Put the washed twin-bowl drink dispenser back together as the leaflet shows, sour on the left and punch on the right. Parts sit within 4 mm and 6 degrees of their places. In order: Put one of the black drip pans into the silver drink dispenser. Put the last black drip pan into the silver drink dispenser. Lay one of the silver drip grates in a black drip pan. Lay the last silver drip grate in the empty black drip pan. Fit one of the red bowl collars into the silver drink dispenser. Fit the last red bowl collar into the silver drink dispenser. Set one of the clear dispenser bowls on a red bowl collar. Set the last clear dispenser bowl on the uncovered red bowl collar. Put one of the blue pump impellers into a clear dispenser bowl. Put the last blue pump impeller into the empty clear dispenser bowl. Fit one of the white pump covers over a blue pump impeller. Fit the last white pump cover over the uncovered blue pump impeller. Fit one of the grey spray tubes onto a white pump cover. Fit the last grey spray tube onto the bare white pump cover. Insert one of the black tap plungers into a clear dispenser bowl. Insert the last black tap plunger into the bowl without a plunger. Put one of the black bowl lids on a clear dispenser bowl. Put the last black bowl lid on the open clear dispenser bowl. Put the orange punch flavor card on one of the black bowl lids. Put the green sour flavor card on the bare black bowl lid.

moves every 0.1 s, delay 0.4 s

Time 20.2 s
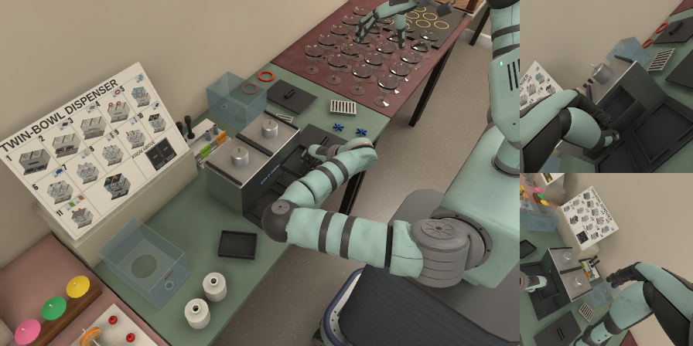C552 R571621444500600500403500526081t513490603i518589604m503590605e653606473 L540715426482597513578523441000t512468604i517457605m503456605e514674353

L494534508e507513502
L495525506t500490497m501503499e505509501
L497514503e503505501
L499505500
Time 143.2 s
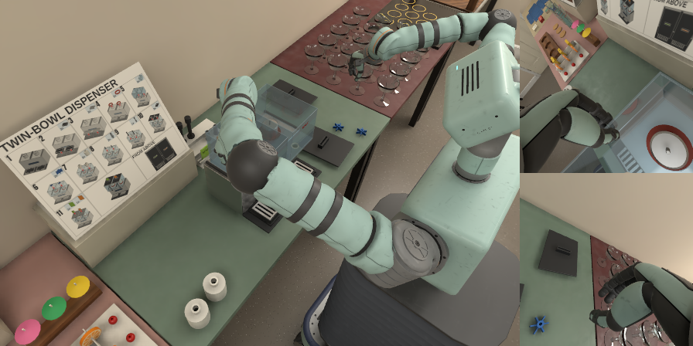C552 R581692506499600500474500597021t512522605i517557606m503555605e661632479 L481688413523592531557462573000t513466605i518453606m504452605e498620346

Ri499506498m501499489
Rm501499495
hold
hold
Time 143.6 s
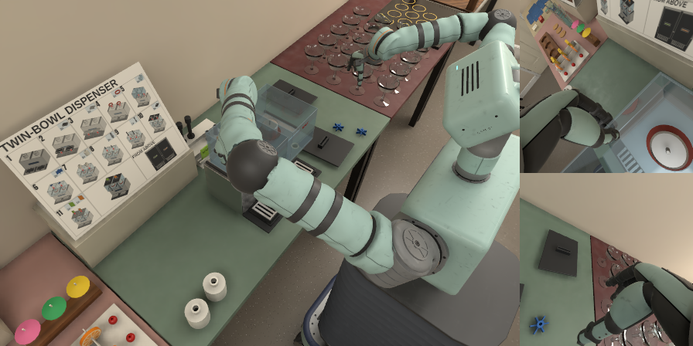C552 R581692506499600500474500597053t513495605i514584606m504537570e661632479 L481688413523592531557462573000t513466605i518453606m504452605e498620346

R500507498500497500500t499505501i499494501 L500499499500500500500t500495498i500505498m500502499
R499518498500493500500t500511501i500488501 Lt500499500i500501500m500501500
R497526498500488500500t500514501i500488501 L500499498500501500500t500501500i500499500m500499500
R496531497500485500500t500512500i500492499 L500499498t500501500i500498500m500498500
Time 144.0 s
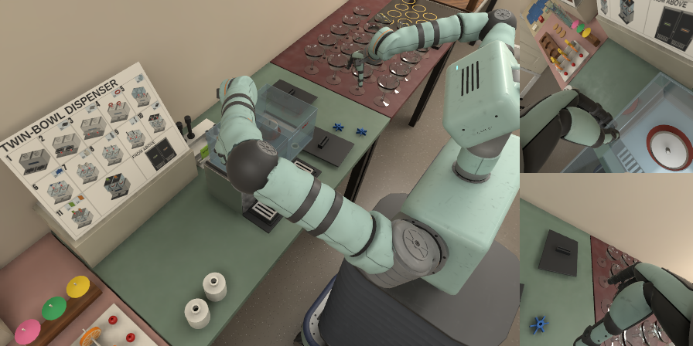C552 R581692506499600500474500597060t513490603i513588604m505536563e661632479 L481688413523592531557462573000t513466605i518453606m504452605e498620346

R497533497500483500500t500511500i500492499 Lt500501500i500498500m500497500
R497532497500483500500t500512500i500490500 Lt500502500i500497500m500497500
R498531497501483500500t500504500i500497500 Lt500509499i500493499m500492500
R498530497501482501500t501513499i501488499m500500498 L501497498t500510499m500494500
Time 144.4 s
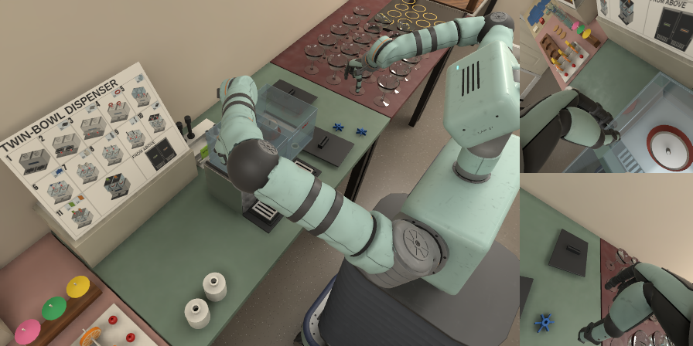C552 R580702506500600500461500592041t513502605i513575606m505536563e661635480 L481688413522593530558463573004t513468605i518452606m504452605e498620346

R498530497500482501500t500501500i500496500m500501500 L501491499t500506500i500496500m500497501
R498531497500482500500t500502500 L500484499t500502500m499500500
R498533496500483500500t500507499i500492499m499500500e490511505 L500480498
R499532496500485500500t499500500i499500500m500500501 L500478498
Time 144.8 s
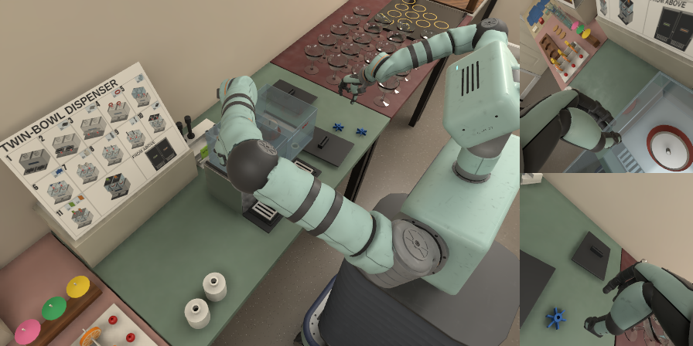C552 R578717505500600500438500579027t513512605i513567605m505536562e660640481 L481688413523593530558463573014t513473605i518447605m504446605e498620346

R499525496500489500500 L498478495499503501500
R499518497500493501500 L497480492497508502500
R500509498t500498500i500502500 L496482486497512503500
R500501498500499500500 L495485481496514504500
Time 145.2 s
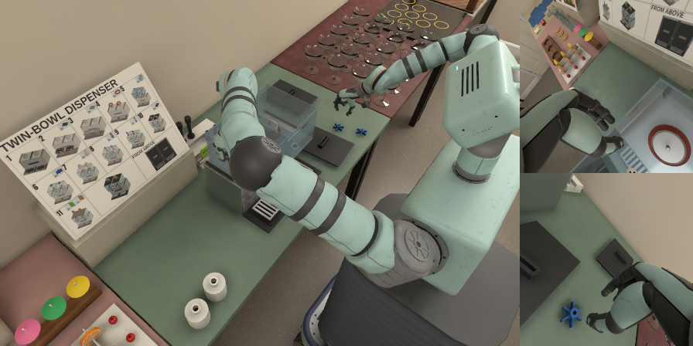C552 R577732504500600500420500559016t513519604i513559605m505537562e658645483 L481682413523593530558462573020t513477604i518444606m503445605e499618345

R500498498 L495490478496516505500
L496496477496517505500
L497501477496517505500
L497504478496516505500
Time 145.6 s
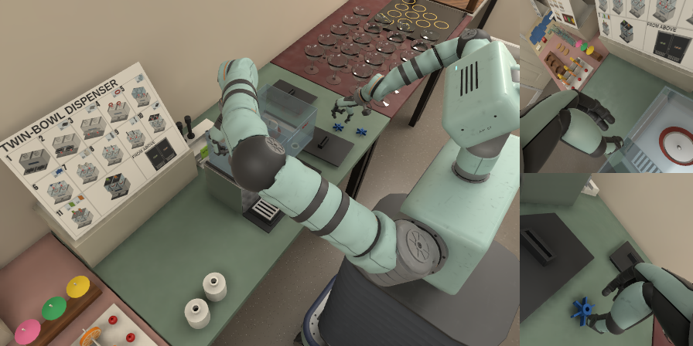C552 R577739504500600500414500552021t512516604i513562605m505537563e655650484 L480674409523595523568467565020t513477604i518444606m503445605e500614342

L498505480497516505500
L498507480497517506500
L499510480497517506500
L500513482498516506500
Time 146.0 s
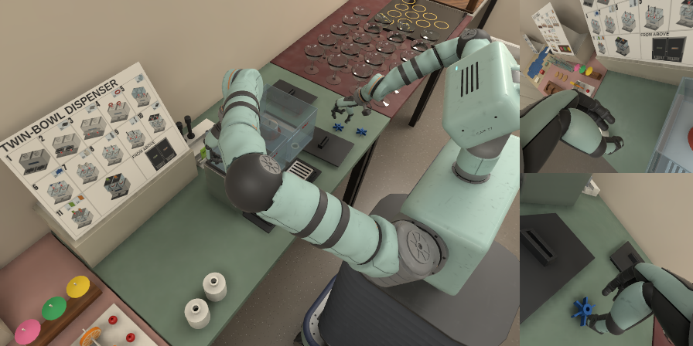C552 R577739504500600500414500552022t512516604i513563605m505537563e655650484 L478673399520597512585477547020t513477604i518444606m503445605e498613332

L500516484499516506500
L500519486499517506500
L501521489499516506500
L502521491500514506500
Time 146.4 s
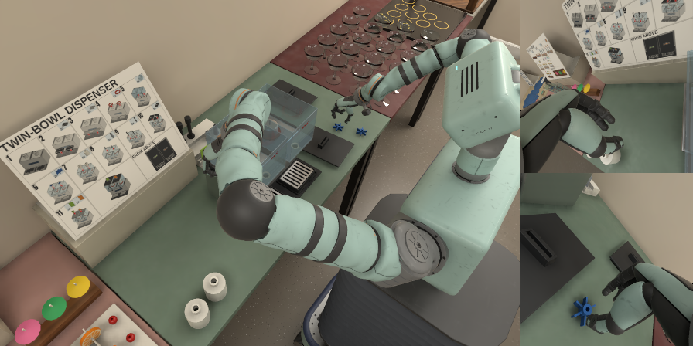C552 R577739504500600500414500552022t512516604i513563605m505537563e655650484 L477677391512599503596487524020t513477604i518444606m503445605e496616322

L503518494500511504500
L503514497500507502500
L502507498500503501500
hold
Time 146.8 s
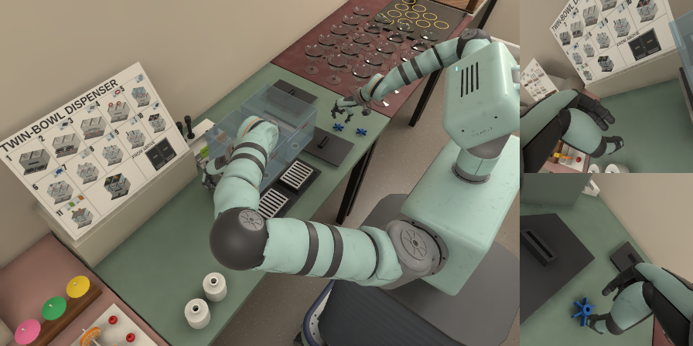C552 R577739504500600500414500552022t512516604i513563605m505537563e655650484 L477687385503600500600497500020t513477604i518444606m503445605e493622313

hold
hold
hold
R500498499 L500499499
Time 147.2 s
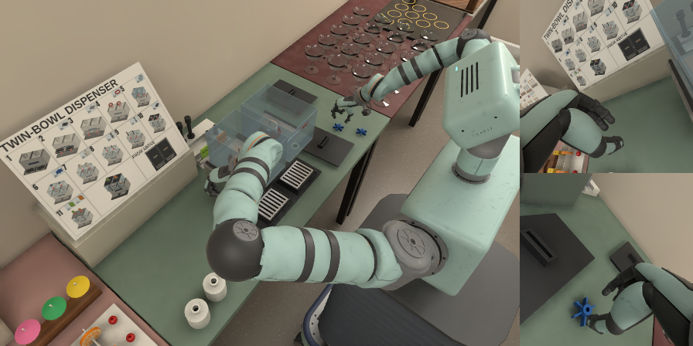C552 R577739504500600500414500552022t512516604i513563605m505537563e655650484 L477692384500600499600500491020t513477604i518444606m503445605e492626311

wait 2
R500505499
R500511500501500500500
R501516500
R501517499
R500514499
R500510499
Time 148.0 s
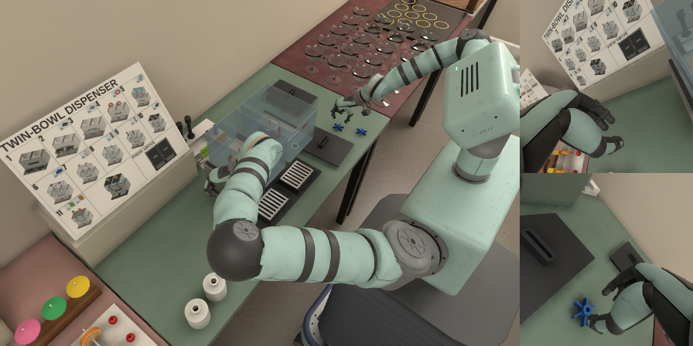C552 R577740504500600500414500552022t512516604i513563605m505537563e655650485 L477692384500600499600500491020t513477604i518444606m503445605e492626311

R501505499
hold
R501499499
hold
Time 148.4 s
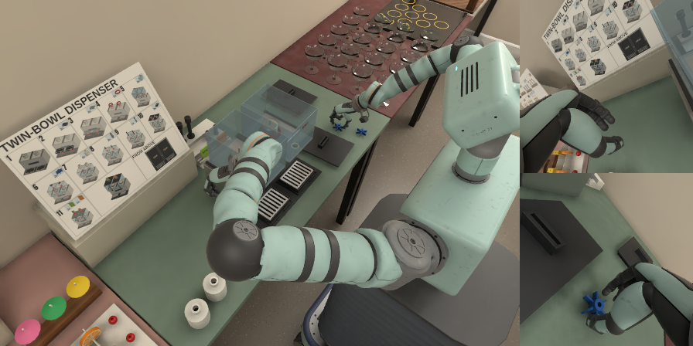C552 R577748504500600500414500552022t512516604i513563605m505537563e653656485 L477692384500600499600500491020t513477604i518444606m503445605e492626311

Rt500503500i500497500
Rt500505500i500495500
Rt500505500
R501499499t500505500i500495500
Rt500504500i500495500
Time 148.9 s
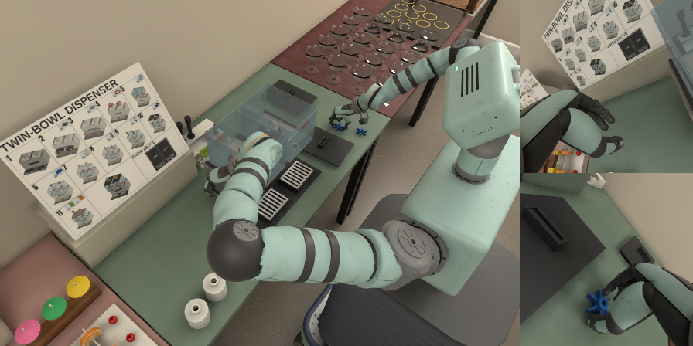C552 R577749504500600501414500552022t512516604i513563605m505537563e653657485 L477692384500600499600500491020t513477604i518444606m503445605e492626311

Rt500504500i500495500
R501499499t500504500i500494500
Rt500504500i500494500
Rt500504500i501494500
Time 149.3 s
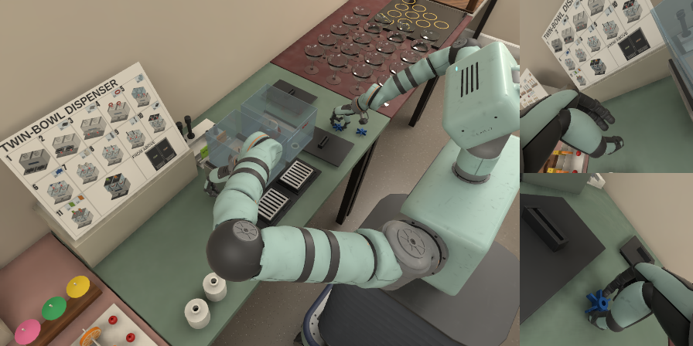C552 R577749504500600501414500552014t513521604i513558605m505537563e653657485 L477692384500600499600500491020t513477604i518444606m503445605e492626311

Rt500505500i501494500
Rt500503499i501494498m500500499
Rt501508497i502489496m500500497
Rt501513495i502485494
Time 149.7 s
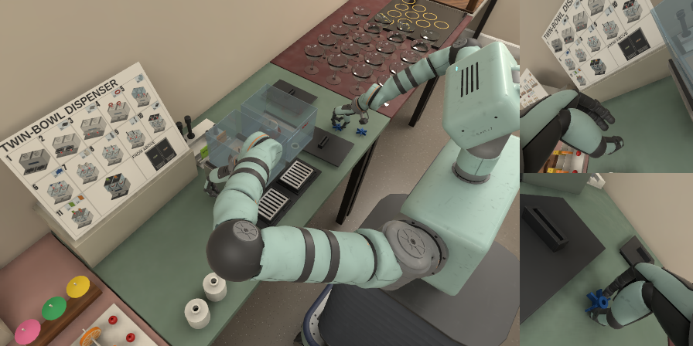C552 R577749504500600501414500552008t513525605i513554606m505537563e653657485 L477692384500600499600500491020t513477604i518444606m503445605e492626311

Rt501514495m500500497
Rm500500497
hold
Rm500500497
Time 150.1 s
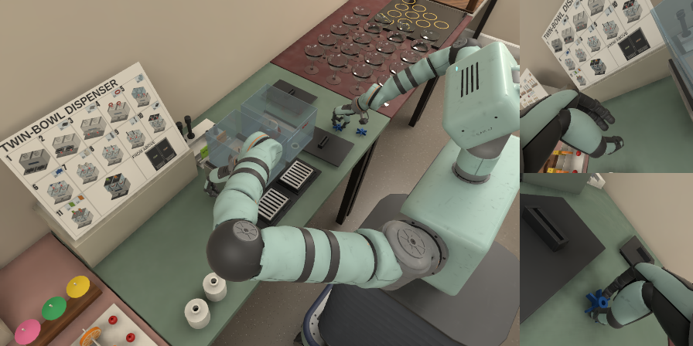C552 R577749504500600501414500552006t513526604i513551605m505537561e653657485 L477692384500600499600500491020t513477604i518444606m503445605e492626311

hold
hold
Rm500500498
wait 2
Rm500500498
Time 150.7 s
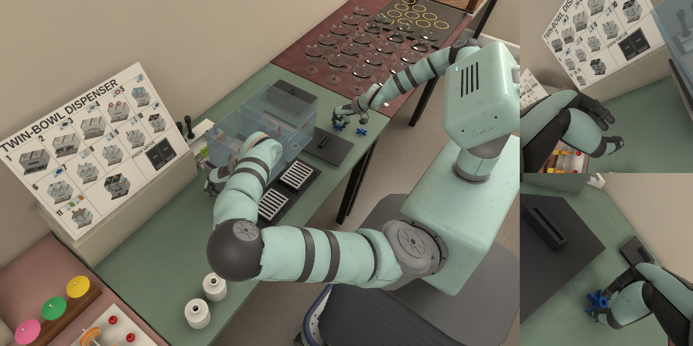C552 R577749504500600500414500552005t513527604i513550605m506537556e653657485 L477692384500600499600500491020t513477604i518444606m503445605e492626311

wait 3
R500497499
R500490498
R499481498
R494469496
R489460493500501500500
R485454489
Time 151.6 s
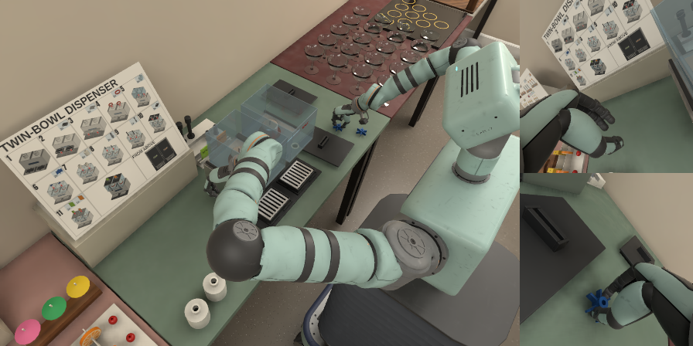C552 R577749504500600500414500552005t513527604i513550605m506537553e653657485 L477692384500600499600500491020t513477604i518444606m503445605e492626311

R482452487500501500500e494476497
R478453484500501500500
R477453483500502500500
R476455482
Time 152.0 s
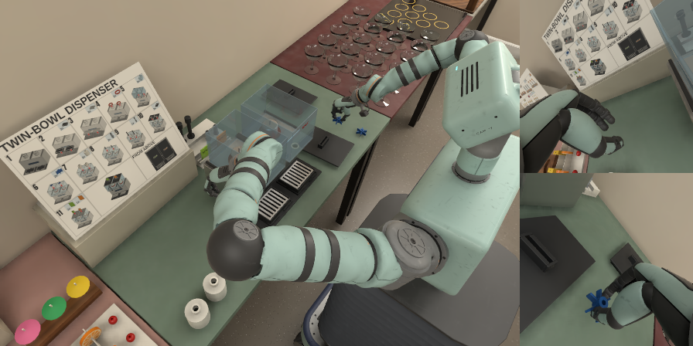C552 R574737503500600501415500552005t513527604i513550605m506537553e654650485 L477692384500600499600500491020t513477604i518444606m503445605e492626311

R475455481500501500500
R474456480500502500500
R474457479500502500500t502513496
R473458478500502500500e474482497
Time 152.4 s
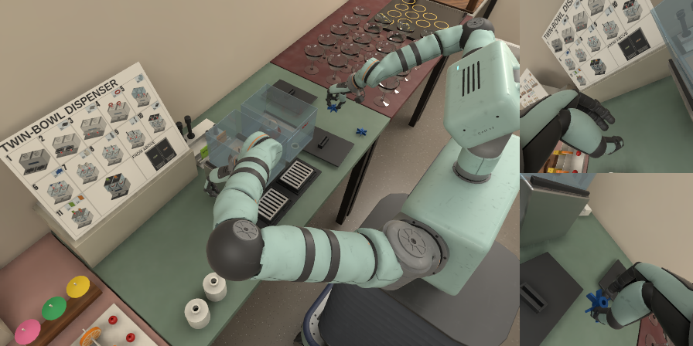C552 R565716496500600501416499554005t513527604i513550605m506537553e652640484 L477692384500600499600500491020t513477604i518444606m503445605e492626311

R471460477500502500500e470479495
R469462477500502500500
R468464476500502500500
R465468474
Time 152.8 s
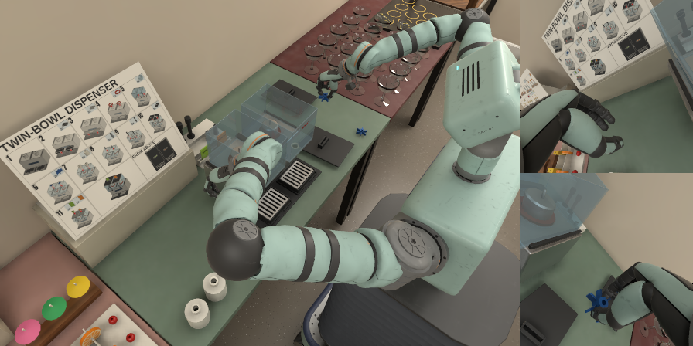C552 R553697488500600501417500556005t513527604i513550605m506537553e645633483 L477692384500600499600500491020t513477604i518444606m503445605e492626311

R463473474500502501500
R463481474
R464489476500501500500
R468499480500501500500
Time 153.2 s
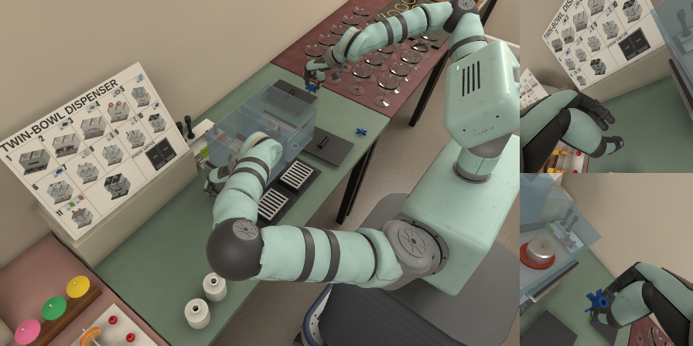C552 R540681478500600500419500559005t513527604i513550605m506537553e631624480 L477692384500600499600500491020t513477604i518444606m503445605e492626311

R473508484500501501500
R479517488
R483526491
R486535494e480517496
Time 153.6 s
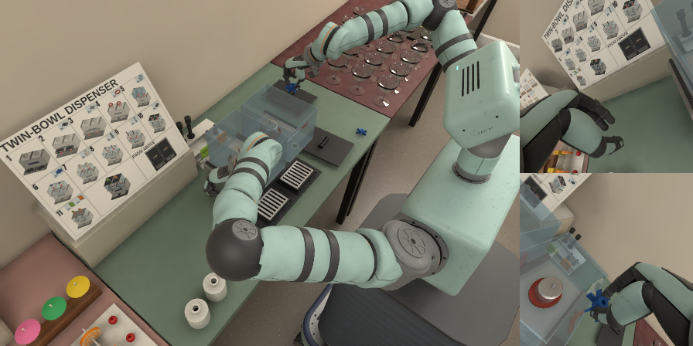C552 R523673467501600500420501561005t513527604i513550605m506537553e613619474 L477692384500600499600500491020t513477604i518444606m503445605e492626311

R490539497
R494531499
R498521499
R501510499
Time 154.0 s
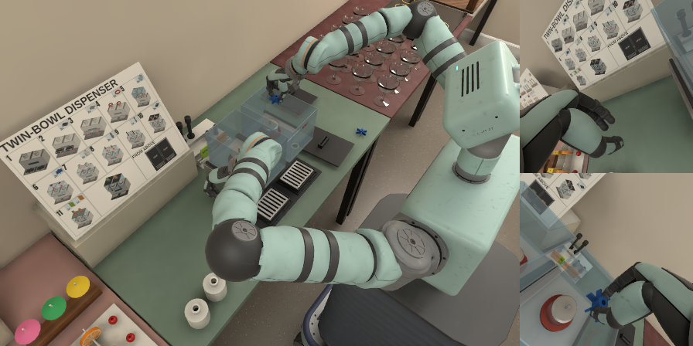C552 R512680461501600500421500561005t513527604i513550605m506537553e601623470 L477692384500600499600500491020t513477604i518444606m503445605e492626311

hold
R502499500
hold
R502498500500501500500
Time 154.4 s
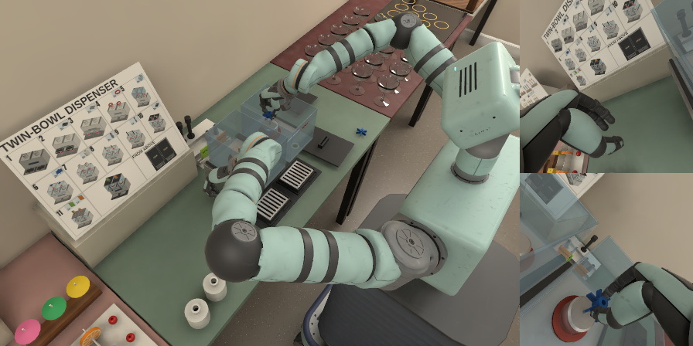C552 R508695460500600500421500561005t513527604i513550605m506537553e595630470 L477692384500600499600500491020t513477604i518444606m503445605e492626311

hold
hold
R503499500501499501500
R503501500
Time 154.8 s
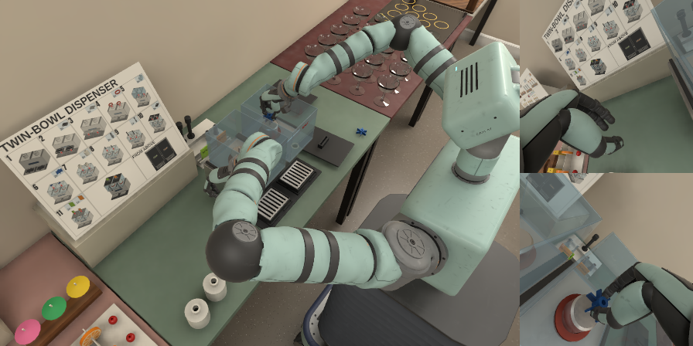C552 R508696460500600500421500561005t513527604i513550605m506537553e595631470 L477692384500600500600500491020t513477604i518444606m503445605e492626310

R502503500501500501500
R501503500
R501504500
R502504500
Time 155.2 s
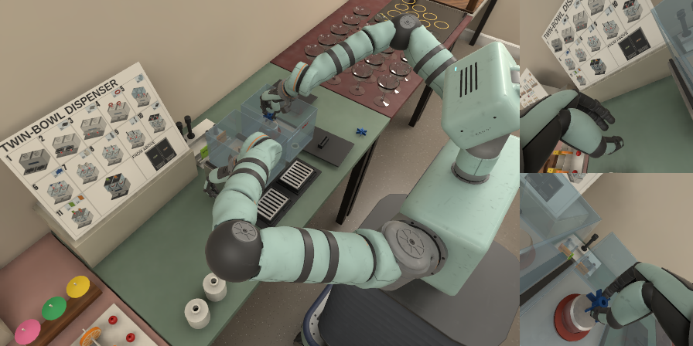C552 R508696460500600501421499562005t513527604i513550605m506537553e595630470 L477692384500600499600500491020t513477604i518444606m503445605e492626311

R502504500
R502504500
R501503499
R501503499
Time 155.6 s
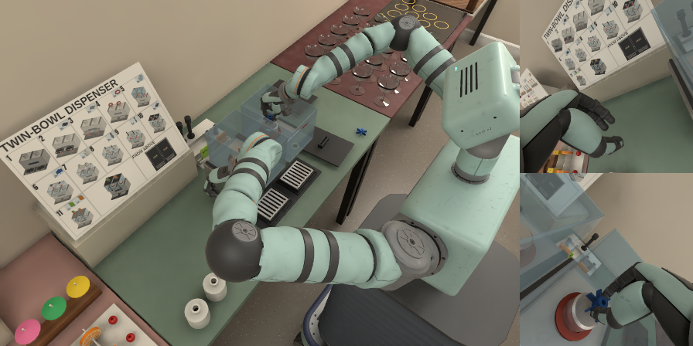C552 R508698460499600502421498562005t513527604i513550605m506537553e595632470 L477692384500600499600500491020t513477604i518444606m503445605e492626311

R501504500
R502503500
R502500500
hold
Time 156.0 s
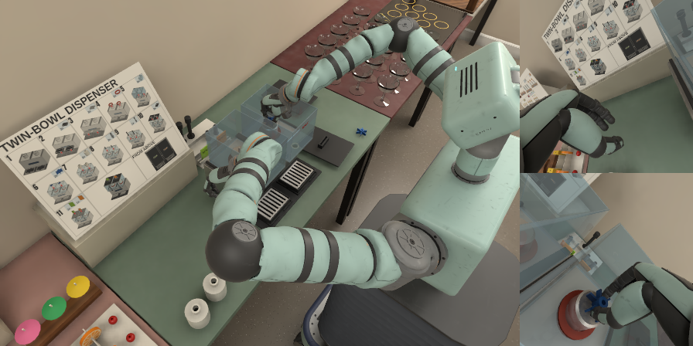C552 R509700460499600502421498561005t513527604i513550605m506537553e595633470 L477692384500600499600500491020t513477604i518444606m503445605e492626311

hold
hold
hold
R502498500
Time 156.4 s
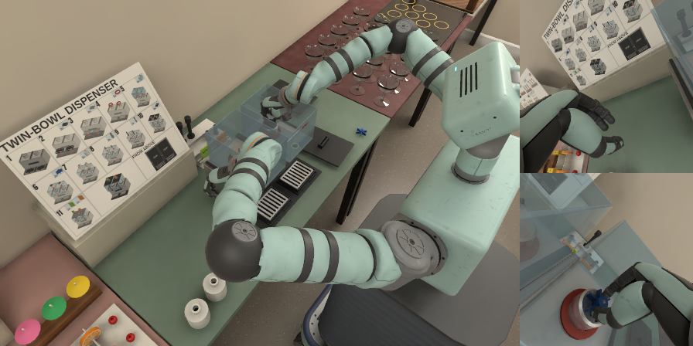C552 R509702460499600502421498562005t513527604i513550605m506537553e594634471 L477692384500600499600500491020t513477604i518444606m503445605e492626311

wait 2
R502499500t501510497i502491497 L497502494
Rt500504499i500497499 L492506488
Rt500499500i500501500 L486510481
Ri500501500 L481513476
Rt500498500i500501500 L478516473
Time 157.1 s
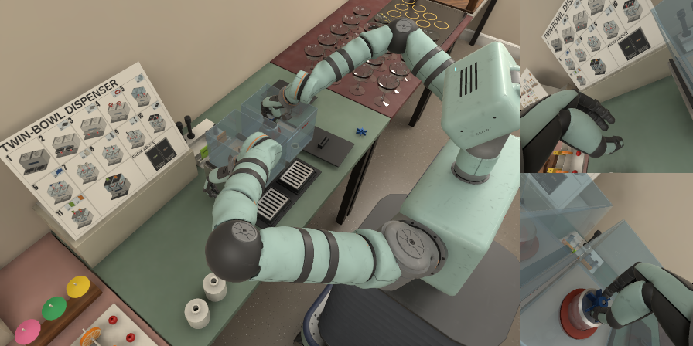C552 R509702460499600502421498562005t513527604i513550605m506537553e595634471 L477692384500600499600500491020t513477604i518444606m503445605e492626311

Rt500497500i500502500 L477517471
Rt500493500i500506500m500500501 L478516472501500501500
Rt499491500i500509499m500499504 L481513476
Rt499493500m500500505 L487509483500500500500
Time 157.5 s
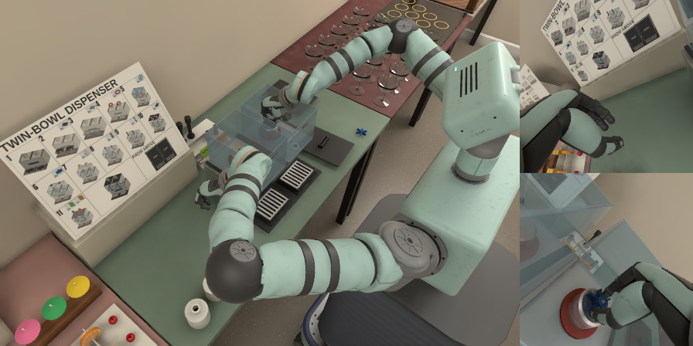C552 R509702460499600502421498561007t514526604i513552606m506537553e595634471 L470697376500600499600500491020t513477604i518444606m503445605e492630302

R501497500t499498500i499503500m500500505 L492506489
R502491501m500500505 L497502495
R503483501 L500499498
R506475500i500499500
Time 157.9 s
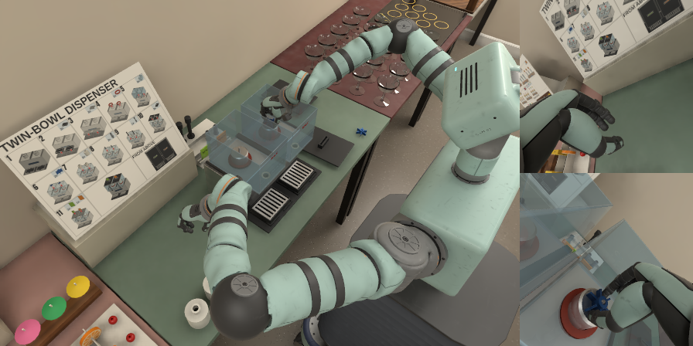C552 R509702460499600502421498562015t514520604i513558605m506537555e595634471 L460705364500600500600500491020t513477604i518444606m503445605e495635292

R511468501m500500501
R518461504
R524458506
R527463507500503499500e525478502
